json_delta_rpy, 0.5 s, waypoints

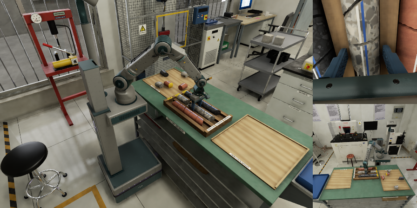R 471 -321 49, 0 0 -100, -100 -7 0, 60. Base. Camera -337 -1059 886, 42 68 -60, 84 -54 -1

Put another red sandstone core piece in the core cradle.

{"arm": {"position": {"x": 0.2, "y": -0.2, "z": 12.6}, "rotation": {"roll": 0.1, "pitch": 0.0, "yaw": 0.1}}}
